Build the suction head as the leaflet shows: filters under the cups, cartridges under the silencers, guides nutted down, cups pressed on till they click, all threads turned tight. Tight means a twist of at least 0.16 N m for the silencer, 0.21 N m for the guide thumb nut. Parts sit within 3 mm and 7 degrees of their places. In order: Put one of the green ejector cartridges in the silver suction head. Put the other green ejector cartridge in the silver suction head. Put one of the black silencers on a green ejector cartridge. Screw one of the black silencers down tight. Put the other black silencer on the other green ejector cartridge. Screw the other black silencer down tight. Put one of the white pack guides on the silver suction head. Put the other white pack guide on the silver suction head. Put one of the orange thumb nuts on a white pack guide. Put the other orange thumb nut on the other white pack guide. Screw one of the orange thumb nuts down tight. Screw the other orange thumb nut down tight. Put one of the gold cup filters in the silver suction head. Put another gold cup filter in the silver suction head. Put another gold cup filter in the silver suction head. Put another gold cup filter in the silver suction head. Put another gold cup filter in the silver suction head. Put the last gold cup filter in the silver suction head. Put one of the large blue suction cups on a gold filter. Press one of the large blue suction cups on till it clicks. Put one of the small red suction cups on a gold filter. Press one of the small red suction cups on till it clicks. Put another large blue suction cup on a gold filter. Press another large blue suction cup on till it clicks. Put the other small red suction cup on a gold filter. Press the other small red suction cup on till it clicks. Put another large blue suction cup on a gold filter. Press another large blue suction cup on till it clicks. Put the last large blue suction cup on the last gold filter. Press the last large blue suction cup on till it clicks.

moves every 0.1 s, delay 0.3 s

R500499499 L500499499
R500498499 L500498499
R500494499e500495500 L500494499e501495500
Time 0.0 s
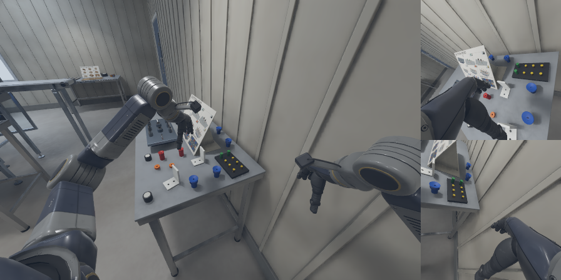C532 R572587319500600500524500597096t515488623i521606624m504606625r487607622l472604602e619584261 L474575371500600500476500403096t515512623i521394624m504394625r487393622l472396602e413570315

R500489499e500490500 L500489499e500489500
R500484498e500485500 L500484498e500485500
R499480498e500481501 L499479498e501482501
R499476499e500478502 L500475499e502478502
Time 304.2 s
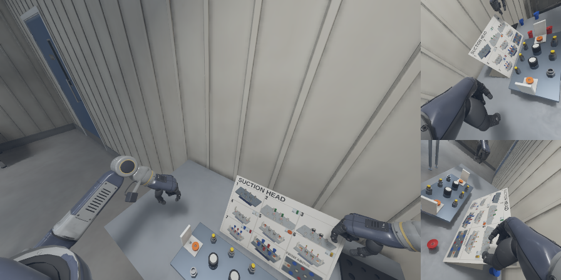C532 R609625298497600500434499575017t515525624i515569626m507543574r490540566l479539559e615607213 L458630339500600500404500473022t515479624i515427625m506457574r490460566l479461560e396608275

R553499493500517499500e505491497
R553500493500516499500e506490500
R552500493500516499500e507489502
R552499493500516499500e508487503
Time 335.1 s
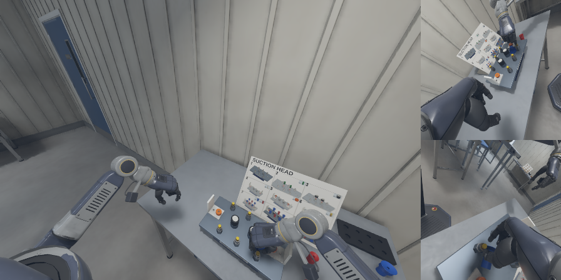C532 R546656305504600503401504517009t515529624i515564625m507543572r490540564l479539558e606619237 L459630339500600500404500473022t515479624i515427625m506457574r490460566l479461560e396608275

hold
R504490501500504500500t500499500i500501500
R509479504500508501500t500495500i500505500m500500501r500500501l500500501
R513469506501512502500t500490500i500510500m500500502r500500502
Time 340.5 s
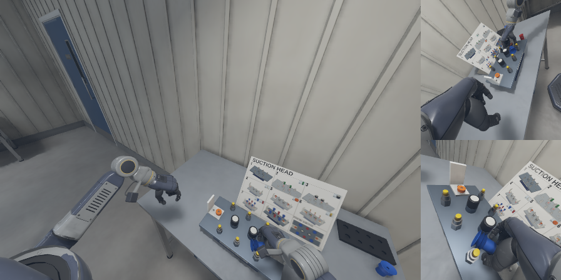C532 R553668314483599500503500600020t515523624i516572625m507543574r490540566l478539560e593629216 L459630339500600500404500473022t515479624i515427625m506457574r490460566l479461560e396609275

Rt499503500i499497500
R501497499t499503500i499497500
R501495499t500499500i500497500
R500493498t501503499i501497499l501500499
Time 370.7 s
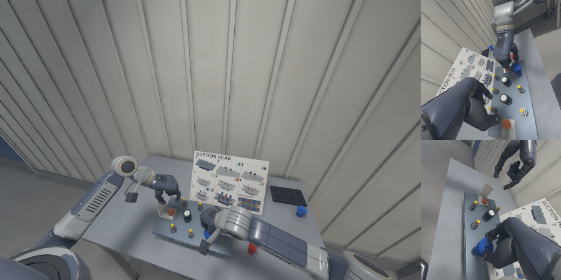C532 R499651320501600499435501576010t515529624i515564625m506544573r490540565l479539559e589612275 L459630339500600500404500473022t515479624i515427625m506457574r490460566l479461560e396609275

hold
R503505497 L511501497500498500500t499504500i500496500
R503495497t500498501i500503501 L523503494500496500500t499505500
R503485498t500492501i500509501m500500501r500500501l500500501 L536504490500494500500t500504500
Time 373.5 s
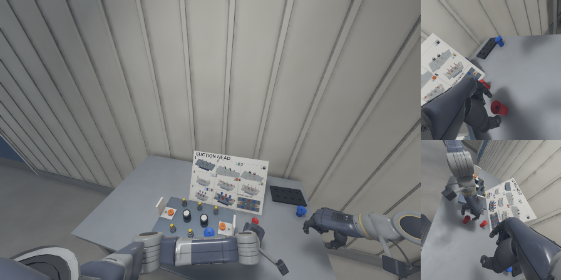C532 R589630306500600500428500569029t515516624i515577625m506543574r490540566l479539560e619601217 L546672316500600500443500418029t515483624i515423625m506457574r490460566l479461560e451627294

hold
R498499499
R497499499e502497500 L498499500
hold
hold
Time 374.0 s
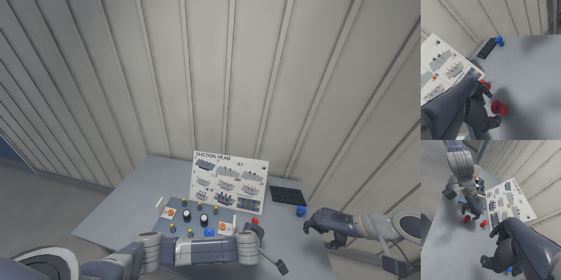C532 R589630306500600500428500569029t515516624i515577625m506543574r490540566l479539560e619601217 L546672316500600500443500418029t515483624i515423625m506457574r490460566l479461560e451627294

hold
L498512500t500494500i500505500
L498522501
L499516501t500494500i500505500
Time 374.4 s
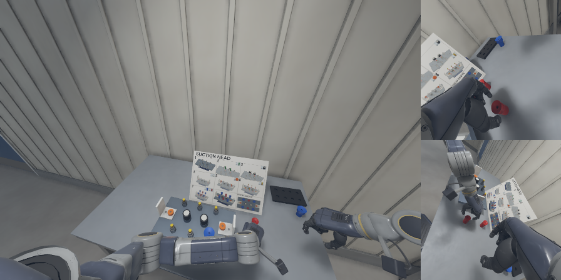C532 R588630305500600500428500569029t515516624i515577625m506543574r490540566l479539560e620600217 L546672317500600500443500418029t515483624i515423625m506457574r490460566l479461560e451627294

L499505500500499499500t500495500i500505500
L499500499500500499500t500496500i500505500
R498500499 Lt500496500i500505500
Lt500499500i500501500
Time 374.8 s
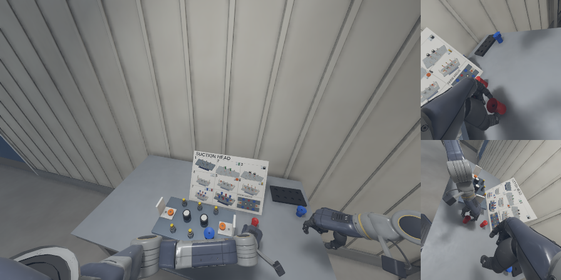C532 R588630306500600500428500569029t515516624i515577625m506543574r490540566l479539560e620600217 L545678317500600500444500417019t515476624i515429625m506457574r490460566l479461560e451629292

Li500502499m500500499r500500499l500500499
hold
L499497499t500497499i500503499m500500498r500500498
L499487499500501500500l500500499e501495507
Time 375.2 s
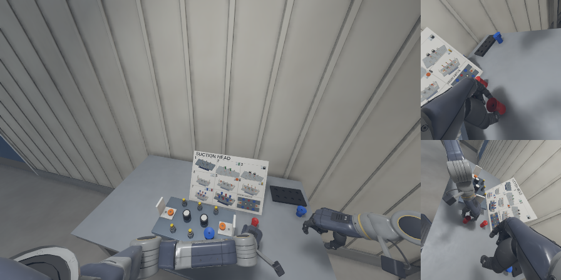C532 R588630306500600500428500569029t515516624i515577625m506543574r490540566l479539560e620600217 L545678317500600500443500418017t515475625i515431626m506457574r490460566l479461559e451629292

L499475499500502500500i500502500e500492511
L498462499500506500500e499490515
L498451500500511500500e498486519
L499446500500514500500i500503500e499482523
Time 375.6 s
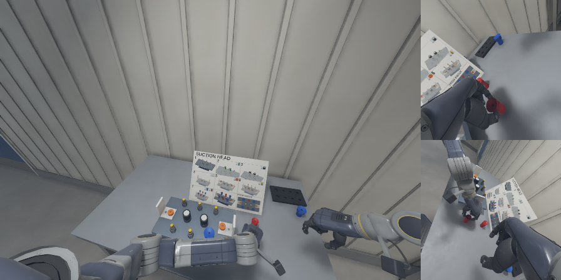C532 R588630306500600500428500569029t515516624i515577625m506543574r490540566l479539560e620600217 L545673317500600500442500419016t515475624i515431625m506457572r490460564l479461558e450627294

L499445500500515500500e500479524
L495446500500515500500e499478523
L489449500499515500500e494478521
L474460502499514500500
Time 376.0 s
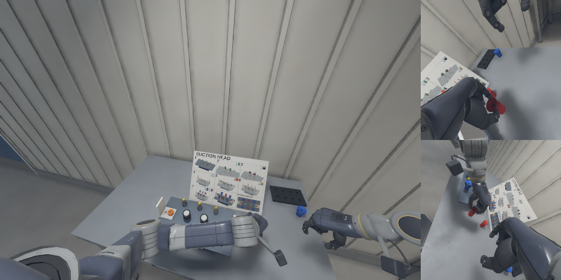C532 R588630305500600500428500569029t515516624i515577625m506543574r490540566l479539560e620600217 L545650317500600501427501431015t515474624i515431626m506457572r490460564l479461558e450620303

L459472504500514500500
L449485505500514500500
L446496506500514500500e449503480
L445500506499515500500
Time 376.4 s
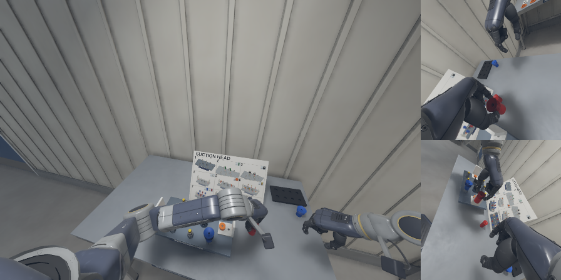C532 R588630305500600500428500569029t515516624i515577625m506543574r490540566l479539560e620600217 L535632318500600501414501449015t515474624i515432626m506457572r490460564l479461558e440614308

L445501506499515501500
L446501506500514501500
L446501506500514500500
L445502506499514500500e469497471
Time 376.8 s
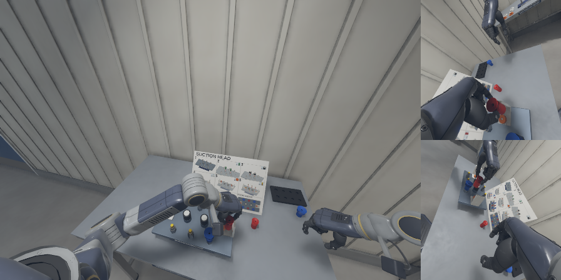C532 R588630305500600500428500569029t515516624i515577625m506543574r490540566l479539560e620600217 L512631321500600500405500470015t515474624i515432626m506457572r490460564l479461558e420615297

L446506506499514500500e474496473
L454519505499514501500e483500474
L464531504499513501500e492505476
L480533502500510500500e499507483
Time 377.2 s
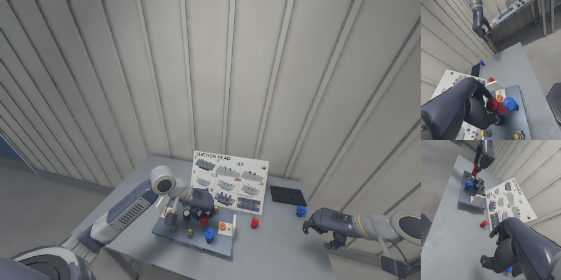C532 R588630306500600500428500569029t515516624i515577625m506543574r490540566l479539560e620600217 L488632323501600501400501491015t515474624i515432626m506457572r490460564l479461558e406615283

L493528501500507500500
L499516500
hold
hold
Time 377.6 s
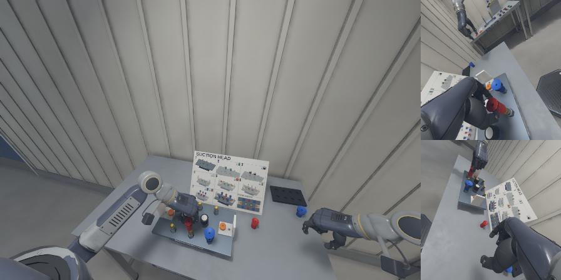C532 R589630306500600500428500569029t515516624i515577625m506543574r490540566l479539560e620600217 L478645325501600500400501507015t515474624i515432626m506457572r490460564l479461558e405618275

hold
L499500499500500499500
L498501500499500497500
L498503500498500497500
L499504499499500498500
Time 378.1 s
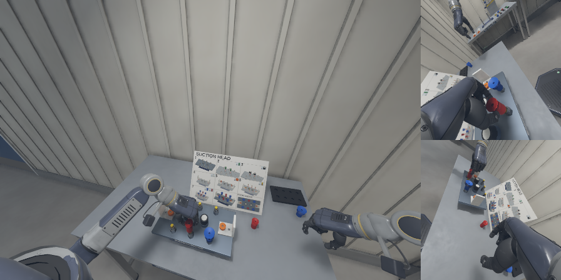C532 R588630306500600500428500569029t515516624i515577625m506543574r490540566l479539560e620600217 L478647325501600500400501508015t515474624i515432626m506457572r490460564l479461558e405618275

L500504499
L499504499
L499505499
L500505499
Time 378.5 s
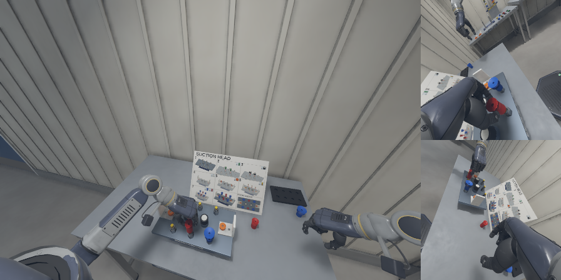C532 R588630306500600500428500569029t515516624i515577625m506543574r490540566l479539560e620600217 L478648325505600498400505508015t515474624i515432626m506457572r490460564l479461558e405620273

L500505499
L499505499
L499504499
L499504499
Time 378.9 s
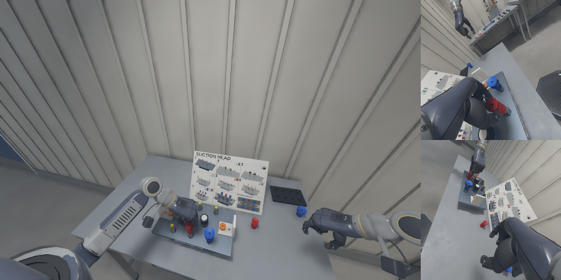C532 R588630306500600500428500569029t515516624i515577625m506543574r490540566l479539560e620600217 L478650325504600498400505508015t515474624i515432626m506457572r490460564l479461558e406620272

L500505499
L500505499
L500505499
L499504499
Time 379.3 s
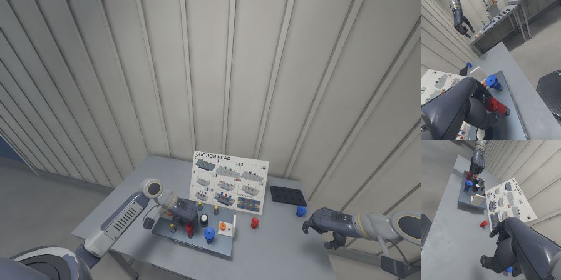C532 R588630306500600500428500569029t515516624i515577625m506543574r490540566l479539560e620600217 L478653325504600498400505508015t515474624i515432626m506457572r490460564l479461558e406621271

L499503499
hold
hold
hold
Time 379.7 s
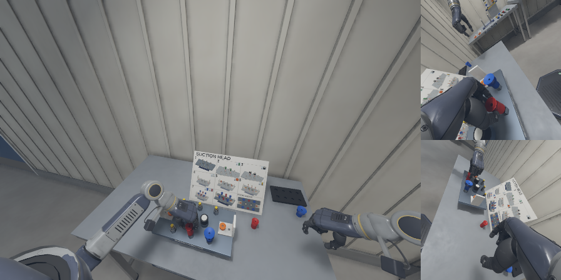C532 R588630306500600500428500569029t515516624i515577625m506543574r490540566l479539560e620600217 L478655325504600498400505508015t515474624i515432626m506457572r490460564l479461558e407622270

Lt500499500i500501500
Lt500499500i500501500
Lt500501500i500499500
Lt500503500i500497500
Lt500504500i500496500
Lt500508500i500492500m500500501r500500501
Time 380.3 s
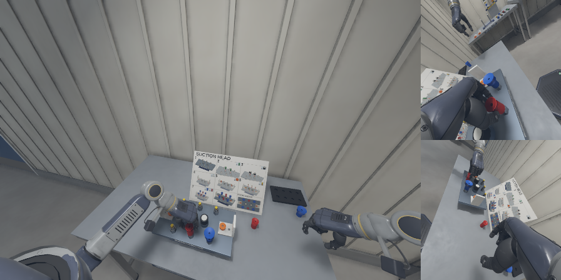C532 R588630306500600500428500569029t515516624i515577625m506543574r490540566l479539560e620600217 L478655325504600498400505508016t515475624i515431626m506457572r490460564l479461558e407622270

Lt500506500l500500501
L500498499m500500502r500500501
L500487499t500502500r500500501
L499478499
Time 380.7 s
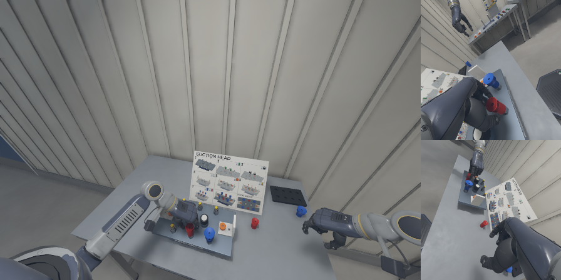C532 R588630306500600500428500569029t515516624i515577625m506543574r490540566l479539560e620600217 L478655325504600498400505508025t515481624i515425626m506457572r490460565l478461558e407622271

L500484499l501500501
L500494499
hold
hold
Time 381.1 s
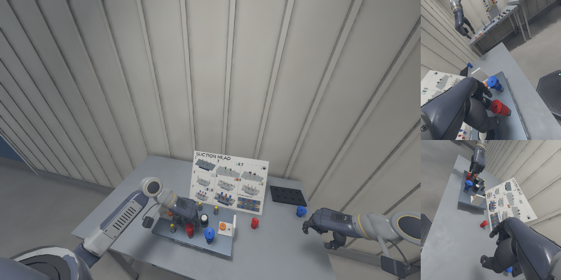C532 R588630306500600500428500569029t515516624i515577625m506543574r490540566l479539560e620600217 L478649325504600498400504508029t515483624i515422626m506457574r490460566l478461559e406620273

L499500499
hold
Lt500492500i500510499
Lt500488500i500514499
Lt500488500i500514500
Lt500490500i500505500
Lt500497500i500505500
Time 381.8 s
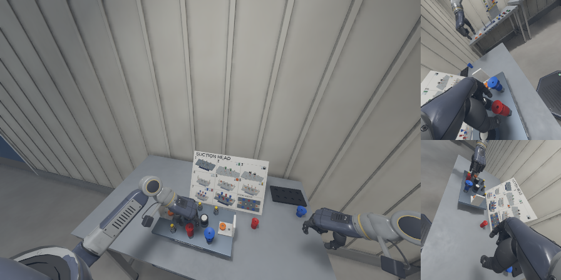C532 R588630306500600500428500569029t515516624i515577625m506543574r490540566l479539560e620600217 L478649325504600498400505508023t515480624i515428626m506457574r490460566l479461560e406620273

Lt500497500
Lt500500499l500500499
Lt500499499i500502499m500500499r500500499
Lt500499500i500502500m500499500r500499500
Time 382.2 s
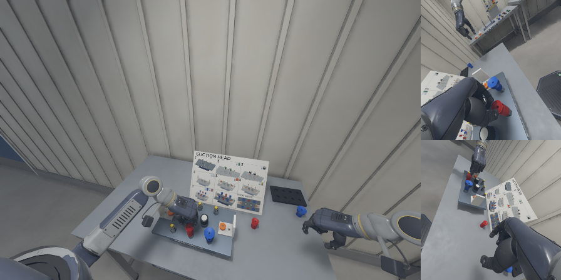C532 R588630306500600500428500569029t515516624i515577625m506543574r490540566l479539560e620600217 L478649325504600498400505508007t515469624i515438626m506457574r490460566l479461560e406620273

Lm500500499r500500499
L500502499i500501500r500500499
L500505499i500499500m500500501r500500501l500500501
L500508499
L499509499
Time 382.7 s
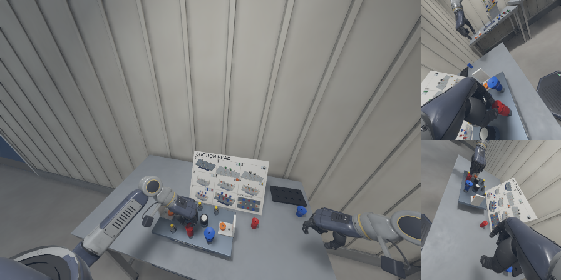C532 R588630306500600500428500569029t515516624i515577625m506543574r490540566l479539560e620600217 L478649325504600498400505508004t515468624i516441625m506456573r490460565l479461559e406620273

L499511498t500499500e500501498
L500514499
L500515499i500499500
hold
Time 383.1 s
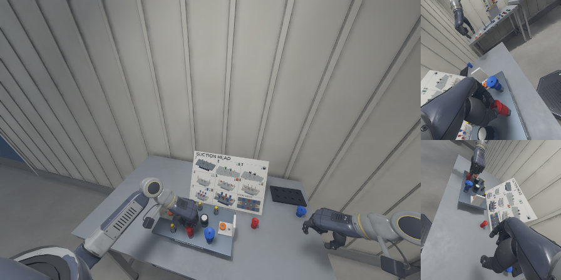C532 R589630306500600500428500569029t515516624i515577625m506543574r490540566l479539560e620600217 L478651325505600499400505508004t515468624i516440625m506456574r490460566l479461560e406621273

Lt500499501
Li500501500m500500499r500500499l500500499
Lm500500498
R502502504500503500500t500495500i500506500 L501510499t500502500i500499500
R506506511500509500500 L501500500t500508500i499493500m500501500
